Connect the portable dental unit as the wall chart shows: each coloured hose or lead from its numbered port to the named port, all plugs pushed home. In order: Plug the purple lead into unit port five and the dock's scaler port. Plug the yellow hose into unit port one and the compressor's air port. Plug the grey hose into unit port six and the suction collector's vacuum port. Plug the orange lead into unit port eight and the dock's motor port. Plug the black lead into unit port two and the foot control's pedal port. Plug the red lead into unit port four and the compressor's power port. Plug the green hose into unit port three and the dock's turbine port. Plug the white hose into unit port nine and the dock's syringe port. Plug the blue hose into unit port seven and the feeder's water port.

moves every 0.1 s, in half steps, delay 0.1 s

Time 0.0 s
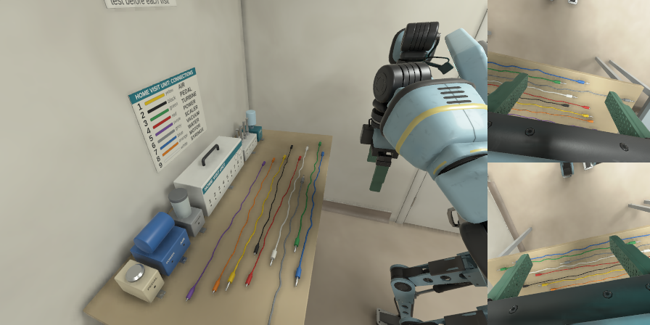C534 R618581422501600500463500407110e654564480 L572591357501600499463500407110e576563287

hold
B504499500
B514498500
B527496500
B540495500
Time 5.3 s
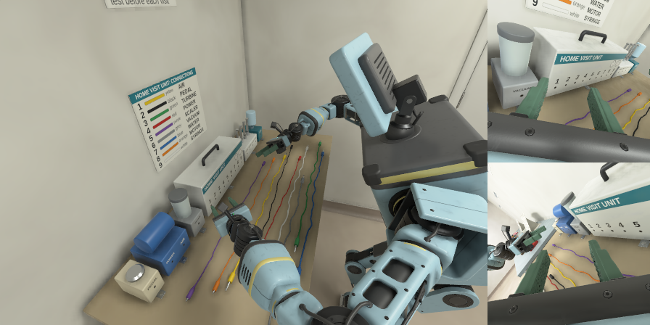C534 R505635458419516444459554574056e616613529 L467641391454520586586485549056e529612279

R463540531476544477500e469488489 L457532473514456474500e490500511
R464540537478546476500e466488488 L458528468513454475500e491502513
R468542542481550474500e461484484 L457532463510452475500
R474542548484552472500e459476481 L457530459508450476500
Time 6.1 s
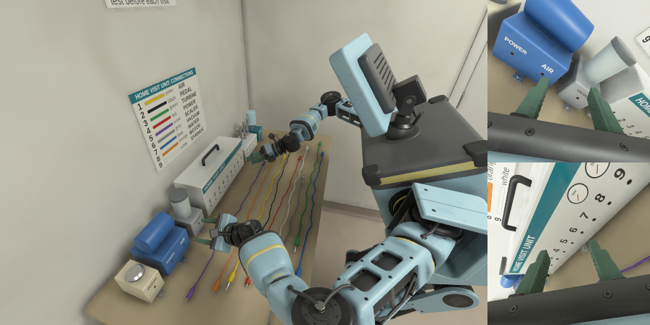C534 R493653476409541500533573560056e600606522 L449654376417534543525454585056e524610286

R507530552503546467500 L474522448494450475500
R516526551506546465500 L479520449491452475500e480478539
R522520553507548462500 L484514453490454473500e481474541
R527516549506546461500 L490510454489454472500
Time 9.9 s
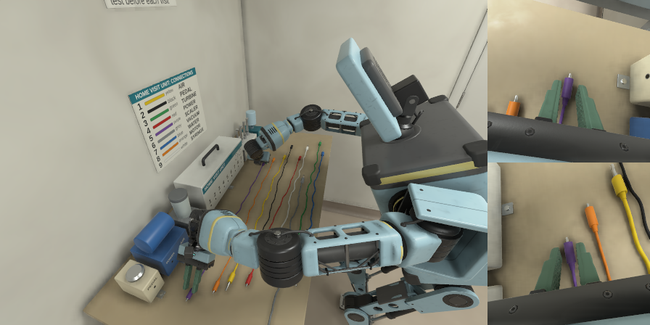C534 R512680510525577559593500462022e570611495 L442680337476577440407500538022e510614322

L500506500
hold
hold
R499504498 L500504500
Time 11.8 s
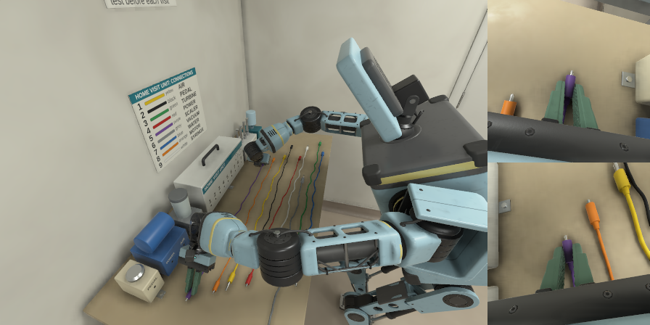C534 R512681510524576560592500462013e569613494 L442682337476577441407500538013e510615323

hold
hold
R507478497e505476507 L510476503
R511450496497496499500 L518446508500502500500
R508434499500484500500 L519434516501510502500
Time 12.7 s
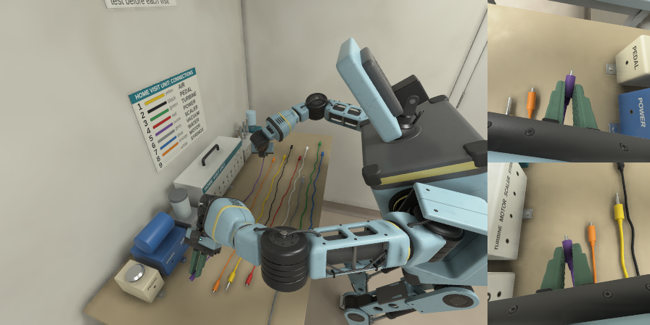C534 R514665510511577563599500483012e576600501 L448666345467577446414498551012e512606316

R504452520500464500500 L529452574504530500500
R504458522500466500500 L529458585505532502500
R506466526499470498500 L530468593505532502500
R503470529500472500500 L529470596505532502500
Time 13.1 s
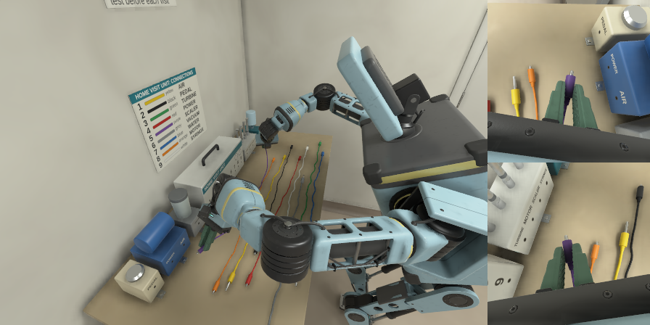C534 R515655515494576564599500510012e586592509 L454656362454578458428495570012e512599317

R502474532500474500500e545482527 L531476600504534500500e499480537
R502480533500476500500e542486524 L531482600504534500500e501482540
R504486531500476500500e542492524 L529486600503534503500e498490544
R502490532500476500500 L528492605505534502500e498496550
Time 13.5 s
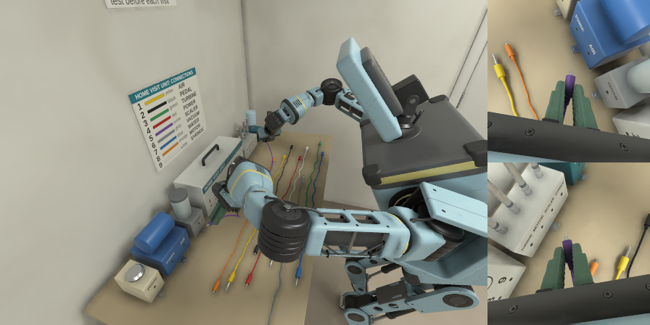C534 R516650522481577561595500530012e595589515 L461651384444579474448492585012e512595325

R501494534500476500500 L529496607504534500500e500498549
R501500534500476500500 L528500605505534502500e501500551
R501502534500476500500 L528502603505534502500
R500504532500476500500 L528506603505534502500
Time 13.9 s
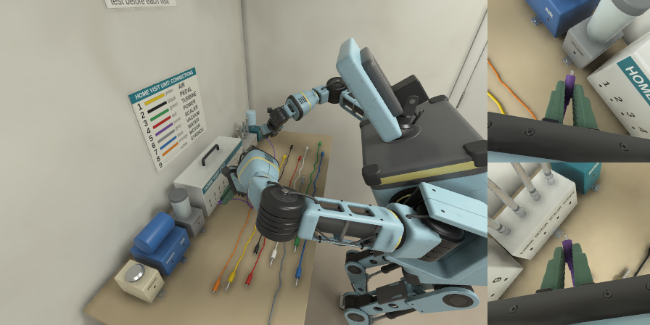C534 R516649528471577558589500545012e604589520 L467650405439579490469489594012e512594336

R498510533500476500500 L528510605505534502500
R496516534500474500500 L527514606504534500500
R496522534500472500500 L526522604504534500500e509514557
R495528532498470501500 L522528601507534502500
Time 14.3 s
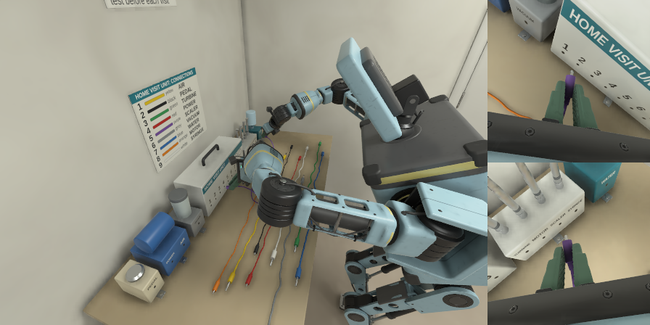C534 R515652537460577550577499563012e611592524 L473652431438578511498485599012e513598348

R495536530498468501500 L520534595507532502500
R493544526500466500500 L517542586505530502500
R491548521500464500500 L512548575503528503500
R490550517500462500500 L506550558504526500500
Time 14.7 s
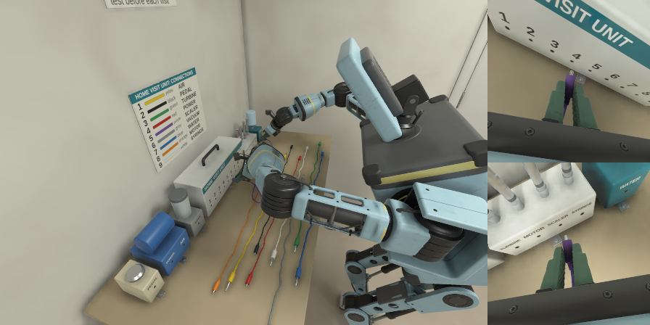C534 R514659542450577539562500579012e617598527 L477659449441576526519482596012e515604360

R487550511500464500500 L500550545504522500500
R487550510500474500500 L495552530503514501500
R488546507501484502500e484514498 L492548518501508502500
R493530503501492502500e488506498 L492530507501504502500e504514509
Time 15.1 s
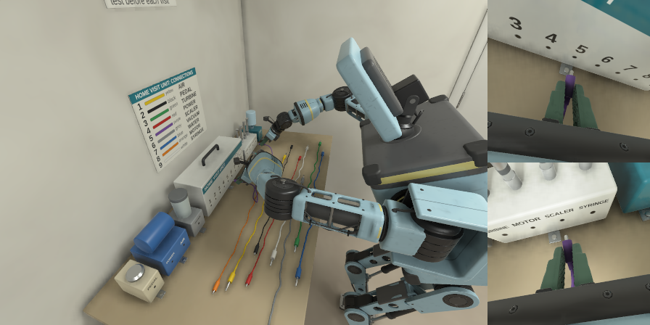C534 R511670545442577526540500592012e617603528 L478670460446575537534480592012e517612365

R498508501e496504500
hold
L502502499
hold
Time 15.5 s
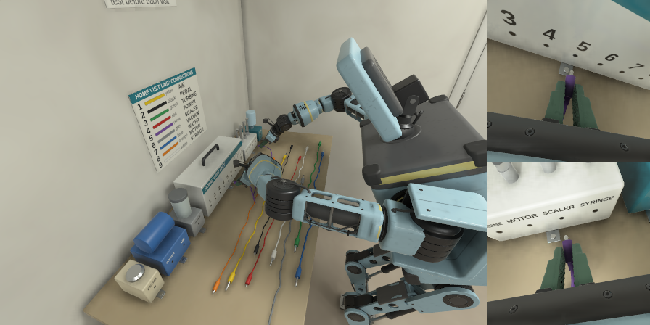C534 R510673546440576524537500593012e616604528 L477674461446575538536479591012e518614366

hold
R498500501 L498500501
R486498503499502498500 L489498504499502498500
R472496507 L480496508499504498500
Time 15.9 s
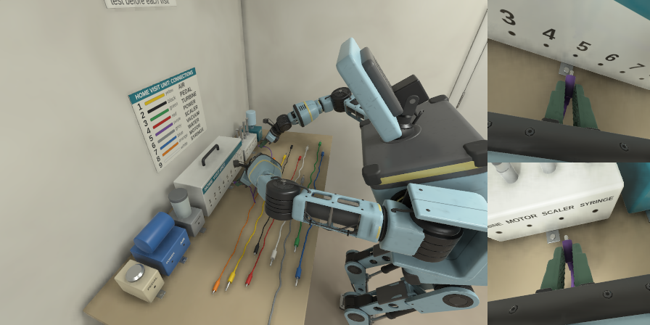C534 R510674546440577524537500593012e616604528 L477674461446575538536480591012e518614367

R473498508500502500500 L478498509
R481500507 L483500507
R486500508 L485498506
R485500506 L486498508
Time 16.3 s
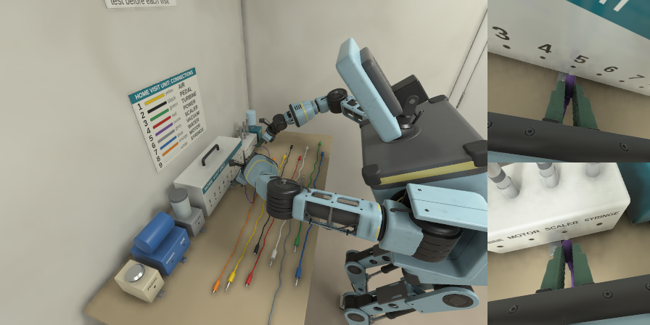C534 R505673548441577525538500592012e610605526 L472674463447575539537480590012e519615369

R483500507 L484500508
R484500508 L481500507
R480500510 L478502509
R478500511 L477502511
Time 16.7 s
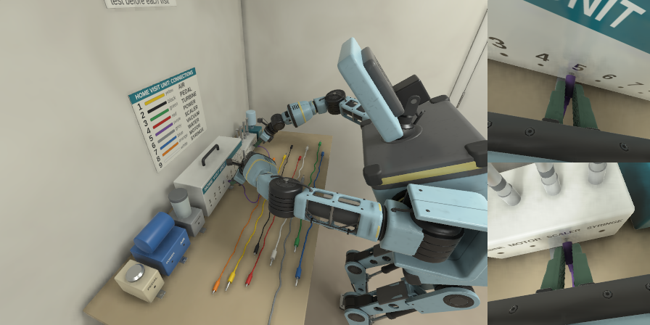C534 R502673548441577524538500592012e607606525 L470673464447576539537480591012e520616371

R480502510 L478502511
hold
hold
R494502502501500502500 L491500504501500502500
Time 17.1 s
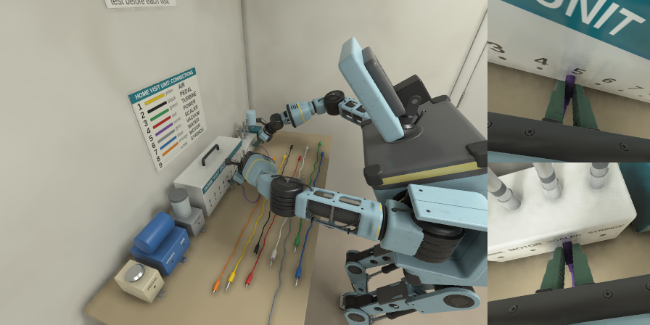C534 R501673549442577524538500592013e605607524 L469674464448576538537480591012e521617372

R498502501500500500514 L496500501500500500514
R500502500 L498500501
hold
hold
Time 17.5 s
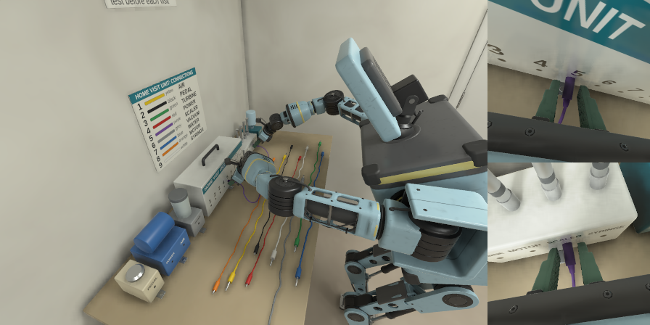C534 R501674549442578524538500592027e606606525 L469674465448576538537480591026e520616372

R504496499 L503496497
R514480492 L510478483
R526462485500502500500 L518460469500496500500
R532460483500516500500 L520458458498488501500e483458464
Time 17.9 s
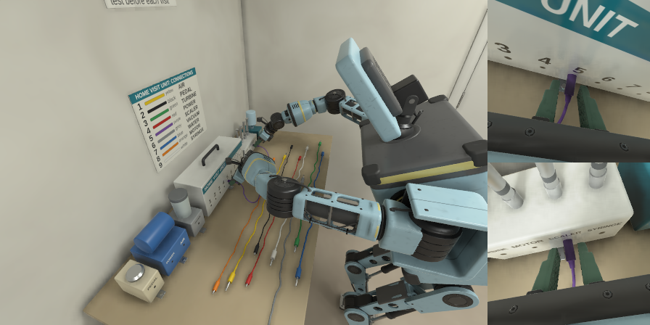C534 R503671548442578524539500592027e608605525 L470670462447576538536480591026e519615370

R530472484500528500500e519486505 L517472455497482499500e488466470
R526480485500534500500 L511480451497476499500e490472476
R526486485500536500529 L510486442495472498530
R528484483500536500500 L509484434495472498500
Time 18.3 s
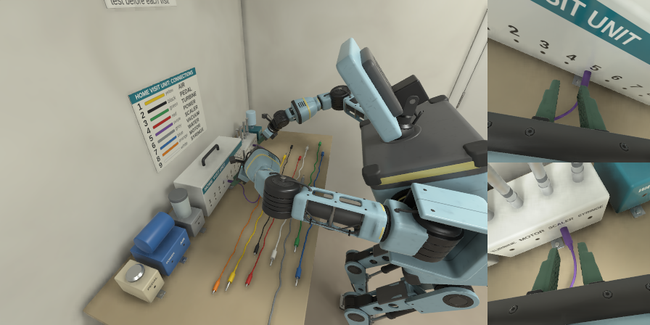C534 R510665545448578536557500582027e613601527 L474664452443577528522481596026e516607362

R531488479500536500500 L508486428496470500500
R528490478501536502500 L507490424496466500500
R528494478500536500500 L507494420495466498500
R528498478500534500500 L504496417495466498500e494480468
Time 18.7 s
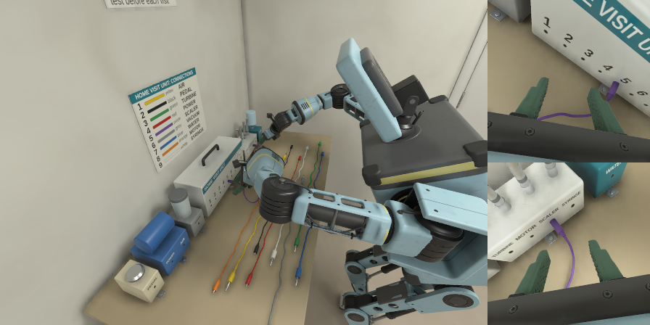C534 R516662540459577549577500563056e613599527 L476662435439578512499484599056e514603355

R525498477502530499500 L501496416495464498500e495484470
R524498478499528498500 L500498414495464498500e494492468
R522500479499528498500 L500500414495464498500
R519500477500528500500 L499498415493464498500
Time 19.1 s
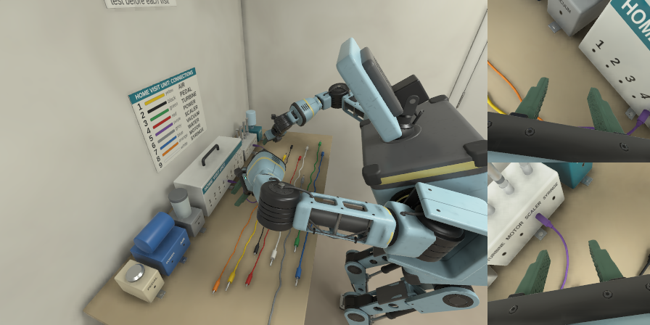C534 R522662536471577556589500546056e610598525 L476661419439579495476488596056e512600347

R519502477500528500500 L499502415493464498500
R518502480500526500500 L497502415495464498500
R519502477500526500500e478492487 L498504417495464498500e498496467
R519504477500526500500 L498504417495464498500
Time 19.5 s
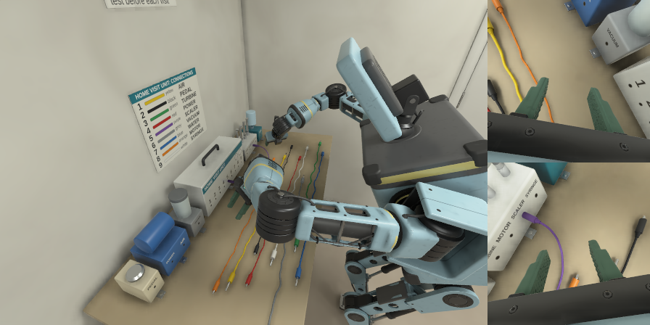C534 R526662530484577562597500524056e605598523 L476661398445580474448492585056e511600339

R519504477500526500500 L498504417496464500500
R521506477499528498500 L498508417496466500500
R520506475499530498500 L498510417495466498500e499504466
R522508474502532499500 L498512419495464498500e502488473
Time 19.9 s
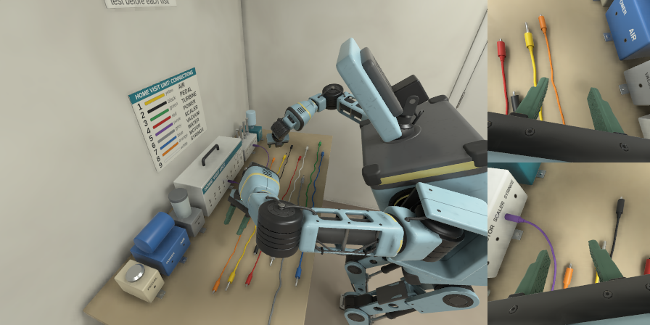C534 R530663526496577564600500506056e600597521 L476662382454579459429495570056e511600330

R524512473502532499500 L497512422495466498500e504488471
R526514473500534500500 L500514429495470498500e502502471
R527514470500536500500 L500516435496472500500e502508471
R527516470500532500500 L502518445496476500500
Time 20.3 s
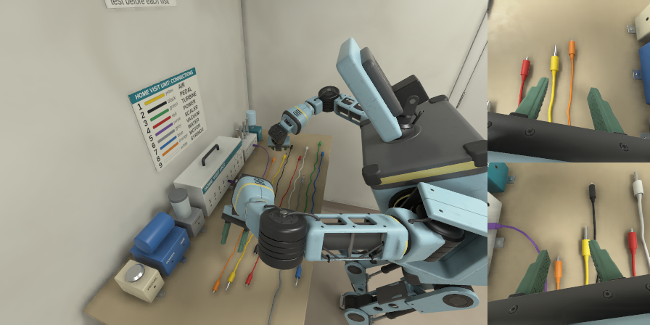C534 R536665519514577563598500478056e595598518 L475666363469578445412499548056e511599323

R524514473500526500500 L501516454497482499500
R518510485500516500500 L502512473497490499500
hold
hold
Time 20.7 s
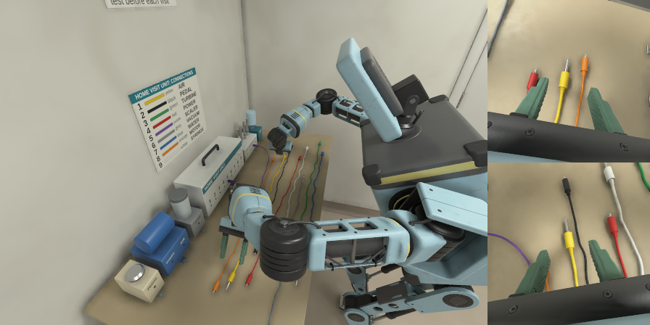C534 R541668514524576560593500463056e592601516 L476669355476576440407500538056e512601319

hold
R500518506500500500464 L496520480500500500468
R501536513 L492540462
R500544511 L491546467
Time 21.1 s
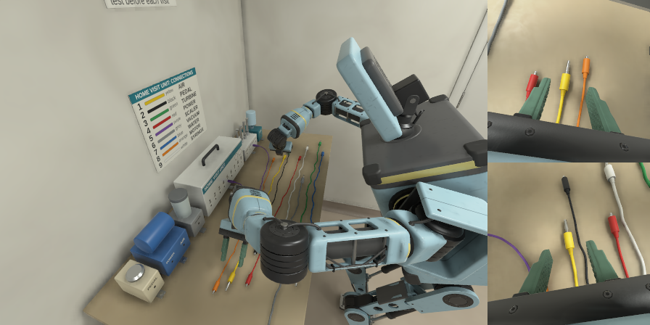C534 R541669515524577560593500463049e592602517 L476670353476576440407500538051e512602318

R500542506 L493540481
R501536504 L496536491
R501530502 L499530496
R500522500e494502496 L499522498
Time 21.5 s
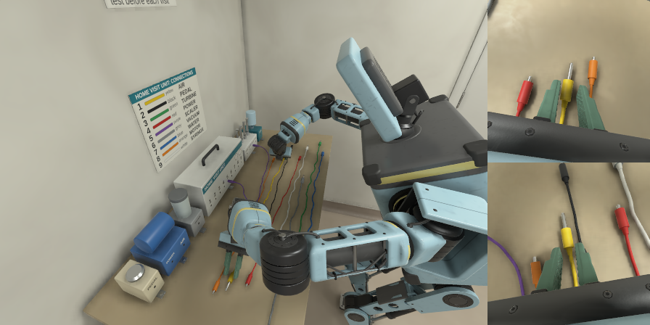C534 R541679517524576560593500462020e592606517 L474680348476576440407500538024e512607315

R500514500499500498503e494500496 L500514500
hold
R501502502
R504502511
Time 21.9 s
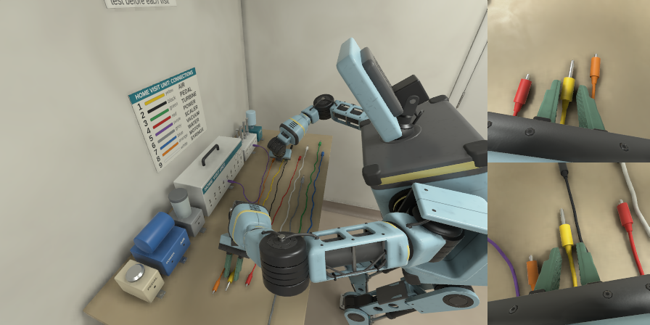C534 R541681517525576560593499462023e590607516 L474682348476576440407500538024e511609316

R510502520
R513502527
R510502526500500500500
R507504517 L500504500502500499500
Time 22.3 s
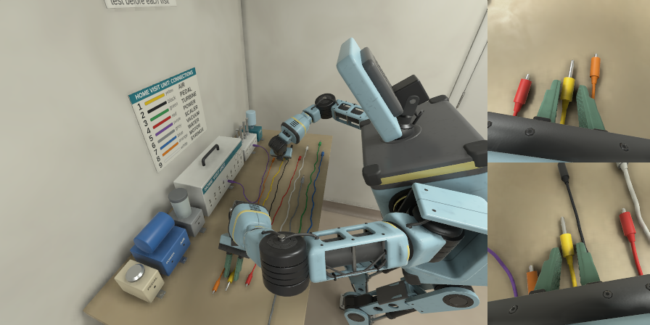C534 R543681521524577559593500463023e593607518 L474682348476576440407500538024e511609316

R501506508
hold
hold
R500506504500500500478 L500504500500500500476
hold
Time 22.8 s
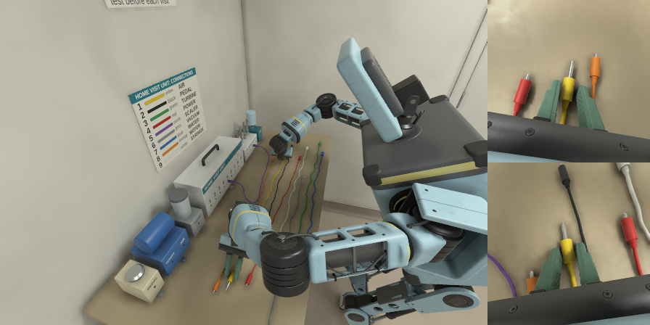C534 R543682522524577559593500463022e594607518 L474682348476576440407500538024e511609315

hold
hold
hold
hold
R498474494 L497474503500502500500e502476499
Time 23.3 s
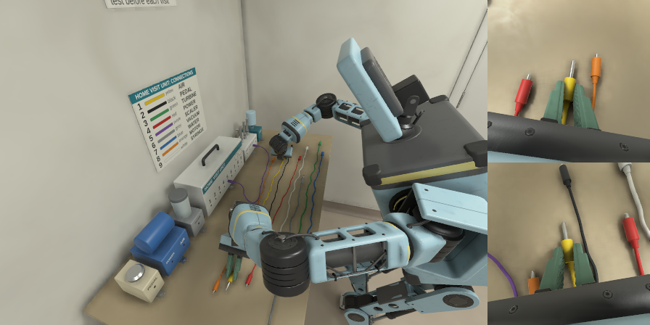C534 R543682522524577560593500463014e594607518 L474682348476576440407500538014e511609315

R493446488500498500500 L497444508500506500500
R484436481498490505500 L497434508500518500500
R483448474496484506500 L496448506500530500500
R475448469497480508500 L489450511500536500500
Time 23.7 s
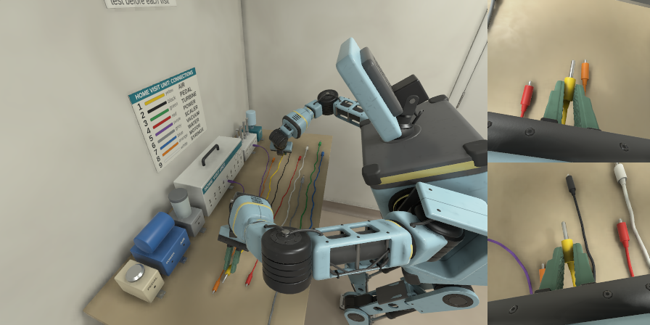C534 R541671519519578560595501468014e595603519 L473672349470576443412500547014e512603314

R468452461497478508500 L487450511499536498500
R459454451495476510500e490470487 L485452512500536500500e507484484
R452454439496474512500e485468482 L482454514500536500500e513474473
R445456427494470513500e479474478 L480456514500536500500e514470475
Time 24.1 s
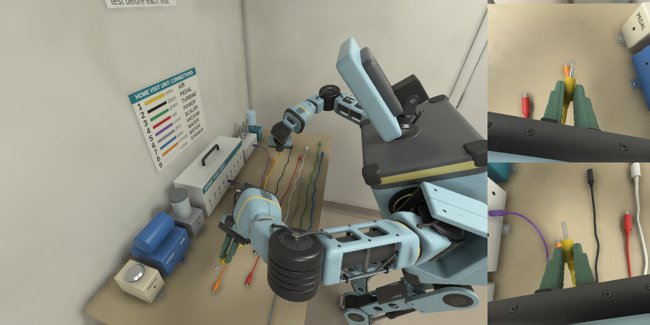C534 R533660510503580560598508484014e595597518 L470661352455576454428500570014e515597308

R439462421492466514500e473480476 L480460514500534500500e513476480
R435468416492464514500 L481470516500530500500
R433474412495466515500 L478474515500526500500
R433480410495466515500 L476478516502524499500
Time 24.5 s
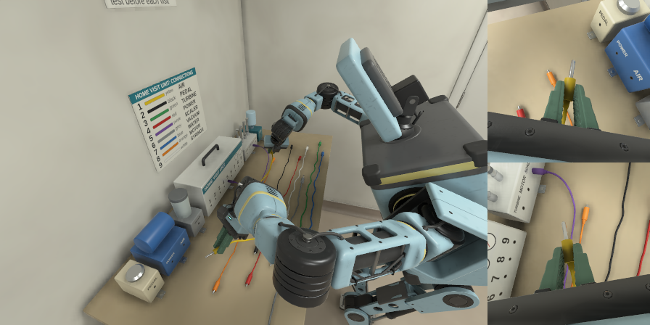C534 R520652492480582554598518509014e590592512 L466653355445576466448500585014e517592303

R433486410492466514500e465494466 L478484515502522499500
R433490410492466514500 L478490515500520500500
R433492410493466516500 L478494515500518500500
R434498408493464516500 L478500515500518500500
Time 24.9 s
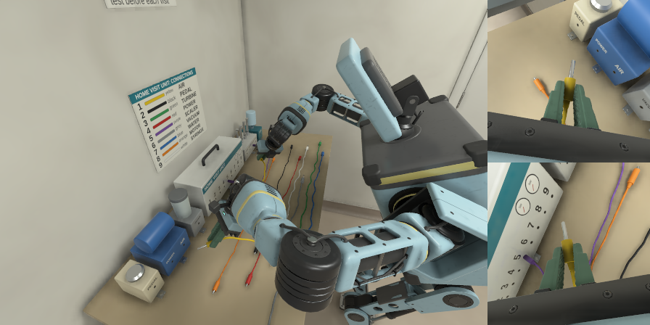C534 R507650474462581544592527530014e581591505 L462650358441576475461500592014e518591301

R434500408493464516500e466510464 L477502513500518500500
R434506408493466516500e465512460 L477506513500520500500
R434510410495466515500 L478510515500520500500
R434516410494466513500 L476518516500522500500
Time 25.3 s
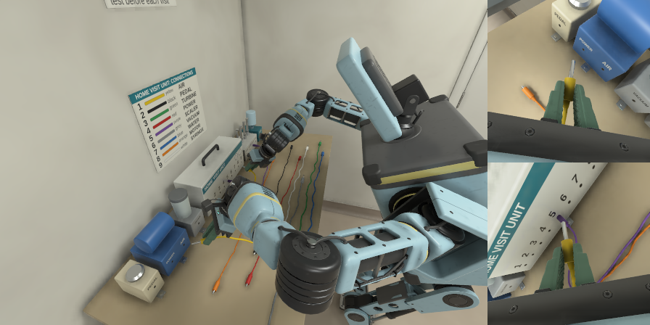C534 R490650451441577525575540553014e574594496 L456650362437576485476500597014e518592301

R433522412493464516500 L474524517500526500500
R437532415493466516500 L476532516500532500500
R441540422492468514500e475540463 L477538518500536500500
R448544434494470513500 L479542517500536500500
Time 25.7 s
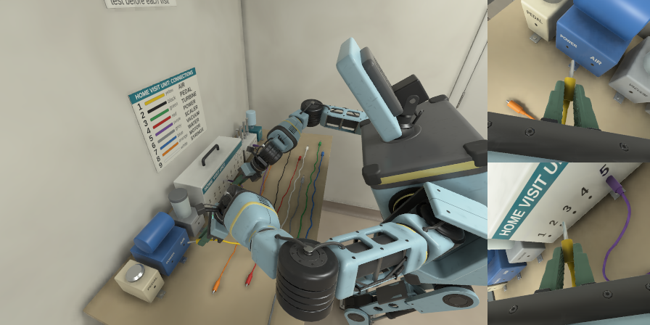C534 R476656431430571504555550568014e566602487 L450656366435576498498500600014e518595300

R456546448496472512500 L482544515502536499500
R466548462495476510500 L484546515502538499500
R472548472497480508500 L486548514500536500500
R477552485498486505500 L487550511500528500500e495518504
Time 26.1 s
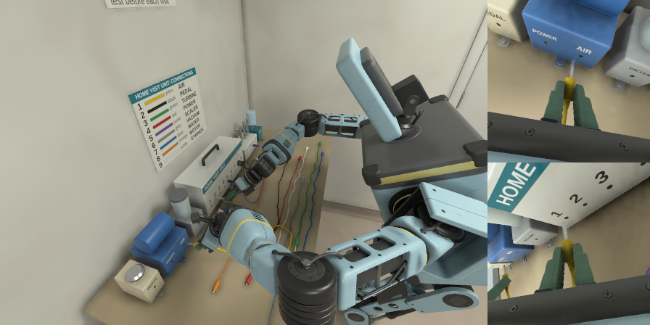C534 R467665420425565488536556575014e562611481 L446666369437576517526500597014e518601297

R483550494498492505500 L488546509500518500500
R489532500499496503500 L493526505500510500500
hold
L502502499
